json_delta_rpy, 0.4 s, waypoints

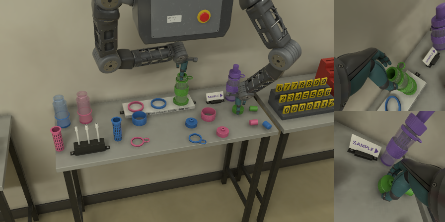R 201 -403 22, 1 -1 -100, 92 -40 1, 56, tips 15 11 124, 24 80 126, 6 82 125, -10 40 66. L 326 -121 201, 5 0 -100, -92 39 -5, 65, tips 15 -6 124, 24 -85 126, 6 -87 125, -10 -41 60. Base. Camera -1210 346 1213, 76 -19 -62, -23 -97 1

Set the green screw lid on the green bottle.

{"right": {"position": {"x": -0.2, "y": 23.5, "z": 55.4}, "rotation": {"roll": -0.7, "pitch": 0.4, "yaw": 8.4}, "grip": 0.39, "thumb": {"thumb_x": 3.9, "thumb_y": 42.1, "thumb_z": -11.0}, "index": {"index_x": -2.1, "index_y": -24.1, "index_z": -4.7}, "middle": {"middle_x": 0.0, "middle_y": -21.0, "middle_z": -5.1}, "ring": {"ring_x": 0.0, "ring_y": 0.0, "ring_z": -5.2}}, "left": {"position": {"x": -1.0, "y": 1.1, "z": 22.1}, "rotation": {"roll": -1.3, "pitch": 0.5, "yaw": 0.3}, "grip": 0.83, "thumb": {"thumb_x": 0.1, "thumb_y": 9.2, "thumb_z": 0.0}, "index": {"index_x": 0.0, "index_y": -11.6, "index_z": 0.0}, "middle": {"middle_x": 0.0, "middle_y": -9.3, "middle_z": 0.2}, "ring": {"ring_x": 0.0, "ring_y": 1.1, "ring_z": 5.4}}}
